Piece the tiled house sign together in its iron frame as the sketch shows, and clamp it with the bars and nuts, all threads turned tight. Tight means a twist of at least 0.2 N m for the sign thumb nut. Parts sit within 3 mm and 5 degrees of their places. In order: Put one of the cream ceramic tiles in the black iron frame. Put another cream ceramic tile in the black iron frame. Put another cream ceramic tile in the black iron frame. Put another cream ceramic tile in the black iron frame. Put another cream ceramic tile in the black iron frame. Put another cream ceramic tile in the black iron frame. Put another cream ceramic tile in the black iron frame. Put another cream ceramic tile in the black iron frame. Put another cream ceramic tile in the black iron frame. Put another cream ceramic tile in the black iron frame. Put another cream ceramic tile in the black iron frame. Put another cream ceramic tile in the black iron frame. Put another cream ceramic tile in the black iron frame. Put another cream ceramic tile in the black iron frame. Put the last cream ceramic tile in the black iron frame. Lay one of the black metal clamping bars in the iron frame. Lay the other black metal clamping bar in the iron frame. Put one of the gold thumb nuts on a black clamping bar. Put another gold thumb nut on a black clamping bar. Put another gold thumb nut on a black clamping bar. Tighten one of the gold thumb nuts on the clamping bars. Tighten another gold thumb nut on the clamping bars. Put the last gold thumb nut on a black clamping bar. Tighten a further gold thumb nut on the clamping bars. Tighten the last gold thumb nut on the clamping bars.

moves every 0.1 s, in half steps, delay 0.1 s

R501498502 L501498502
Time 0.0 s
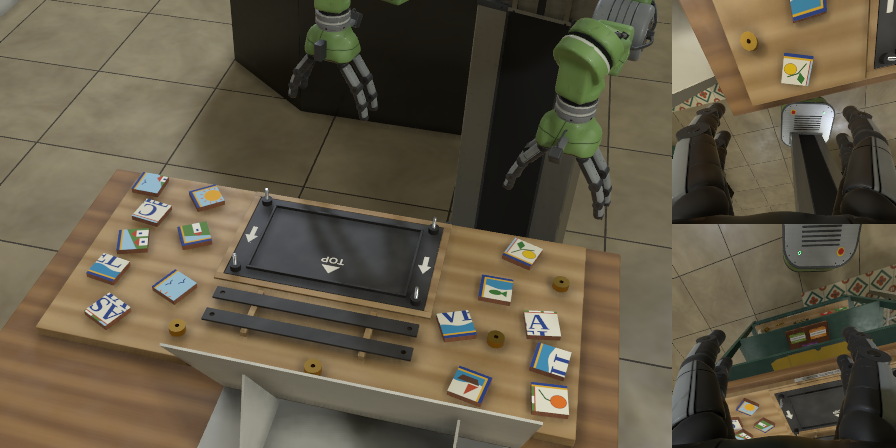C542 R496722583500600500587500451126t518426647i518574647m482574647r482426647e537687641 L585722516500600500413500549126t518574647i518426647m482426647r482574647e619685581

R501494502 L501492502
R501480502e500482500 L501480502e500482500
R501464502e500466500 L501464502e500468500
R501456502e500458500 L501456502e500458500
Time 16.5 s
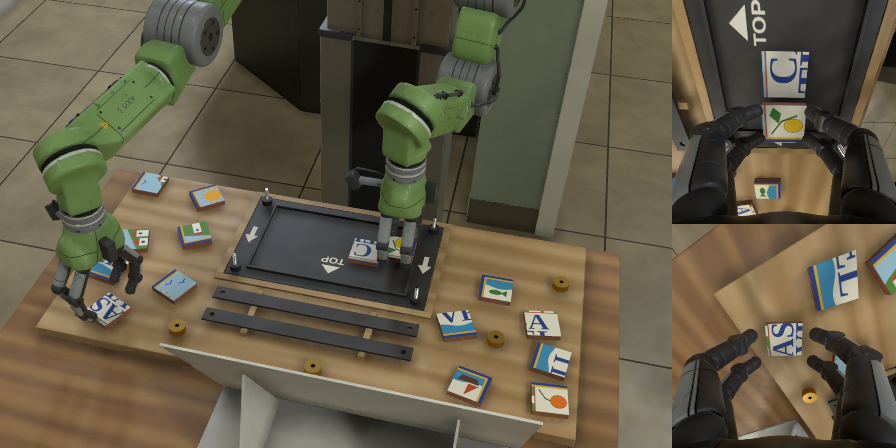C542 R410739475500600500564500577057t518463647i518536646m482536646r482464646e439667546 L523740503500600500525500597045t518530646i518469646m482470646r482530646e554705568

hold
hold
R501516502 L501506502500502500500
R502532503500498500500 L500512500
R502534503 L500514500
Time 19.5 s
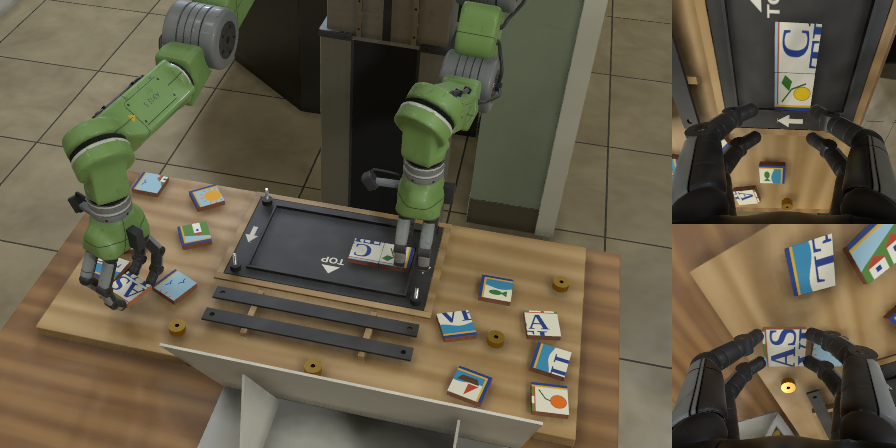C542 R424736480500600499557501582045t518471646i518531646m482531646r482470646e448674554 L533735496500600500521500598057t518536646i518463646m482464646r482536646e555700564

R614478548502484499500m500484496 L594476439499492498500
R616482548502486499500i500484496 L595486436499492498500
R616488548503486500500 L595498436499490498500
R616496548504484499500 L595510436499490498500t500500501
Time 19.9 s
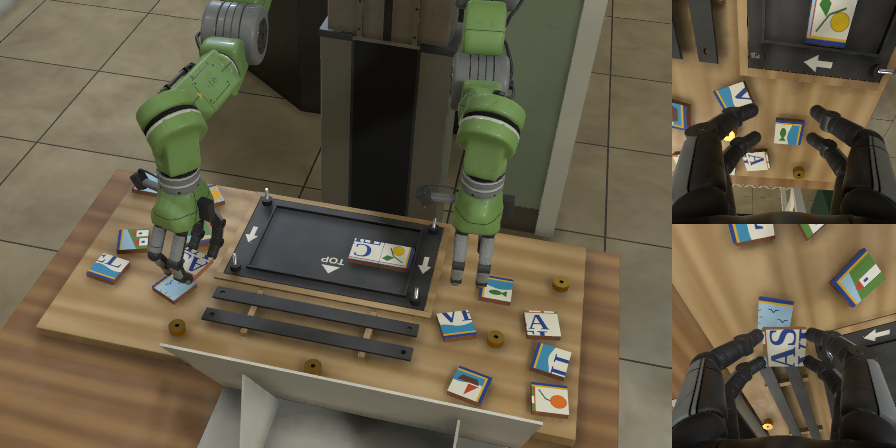C542 R448732490499600499548501588045t518470646i518531646m482531646r482470646e459679566 L553732482500600501514500599057t518536646i518463646m482464646r482536646e558697554

R616502548503484498500 L594518439499490498500
R616508548502486499500 L583524447497492500500
R616514548502486499500 L568524455497492500500
R616518548502486499500 L547516470496492498500
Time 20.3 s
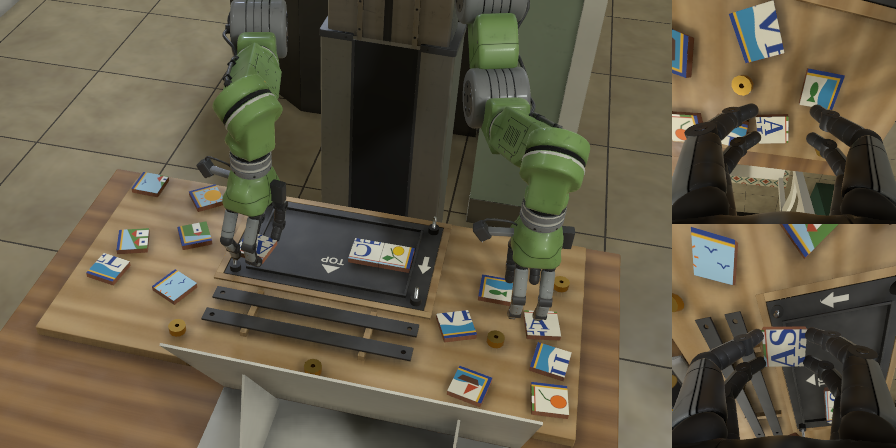C542 R472734499499600500538501592045t518470646i518531646m482531646r482470646e467683576 L571737470499600501508499600057t518536647i518463646m482464646r482536646e563696544

R612522549500484497500 L525508483
R600524545500484497500 L508502494
R581522536500486497500 Le501472502
R556514524502490499500 Le500472503
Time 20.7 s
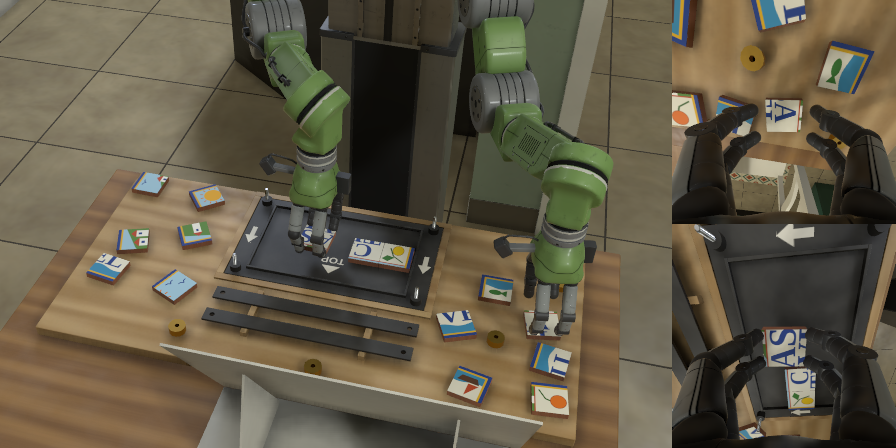C542 R494738508499600500528501596045t518470646i518531646m482531646r482470646e472686582 L575738468500600500506500600057t518536647i518463646m482464646r482536646e564696542

R532508514502494499500 L498498501500500500500
R513502508
hold
hold
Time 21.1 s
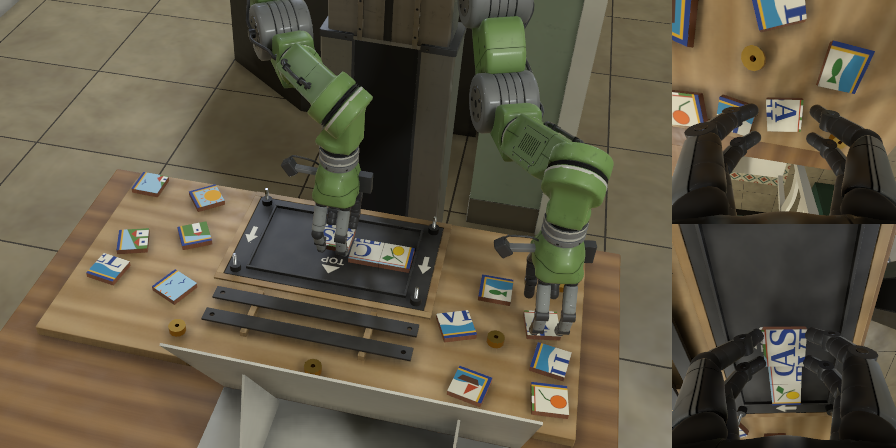C542 R498740509499600500525500597045t518470646i518531646m482531646r482470646e473686582 L575738468500600500506500600057t518536647i518463646m482464646r482536646e564696542

R498498501499500498500 L498498504
hold
R500500503
hold
hold
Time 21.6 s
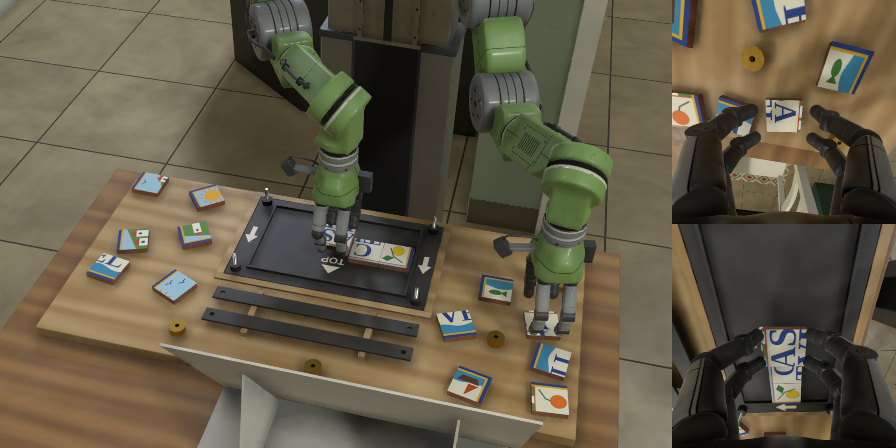C542 R498740509500600500525500597045t518470646i518531646m482531646r482470646e473686582 L575739468500600500506500600057t518536647i518463646m482464646r482536646e564696542

R497498502
R495498503 L497496502
hold
hold
hold
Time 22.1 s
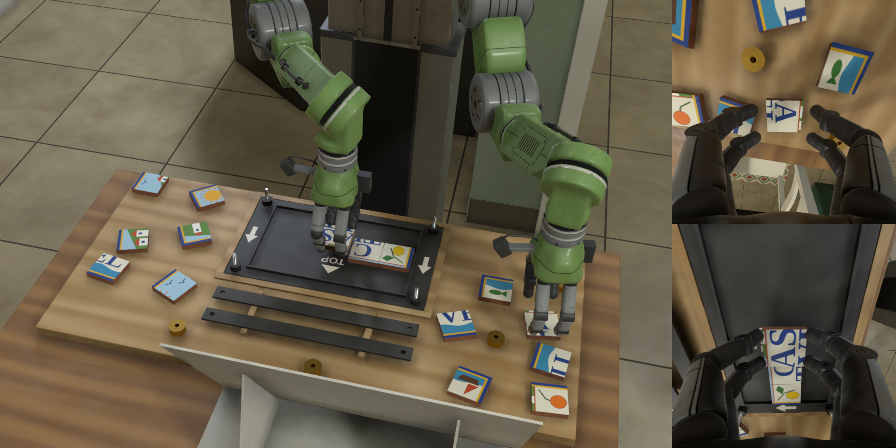C542 R498740509500600500525500597045t518470646i518531646m482531646r482470646e473686582 L574738468500600500506500600057t518536647i518463646m482464646r482536646e564696542

R497508502500498500500 L498516501
R497516502500496500500 L498532501
R497520502 L498534504
R498518501 L498526504
